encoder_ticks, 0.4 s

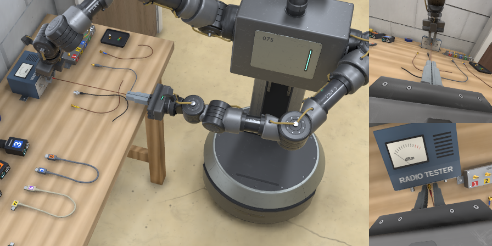R joints -30 138 -8 72 -68 39 0, 414 -716 51, -12 -24 -96, -99 0 12, 15. L joints 76 -24 -88 70 -2 -5 -105, 413 -438 47, 3 -100 -1, -100 -3 -1, 0. Torso joints 521. Camera 1408 39 1358, -58 -17 -80, -29 96 0
1710,3619,1961,2867,1277,2491,2046,15,2909,1780,1047,2846,2026,1989,850,0,521

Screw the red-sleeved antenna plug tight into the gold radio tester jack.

1756,3589,1974,2902,1283,2448,2070,5,2910,1779,1047,2846,2025,1987,850,3,520
